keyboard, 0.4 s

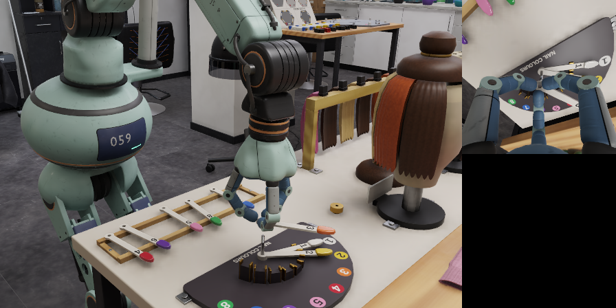R 50 374 655, -4 100 2, 96 5 -29, 11, tips 0 -12 132, 12 6 133, -12 6 133. Base. Camera 448, 0 36 93, 100 -1 0

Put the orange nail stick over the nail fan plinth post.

> d2 f2 s4 x11
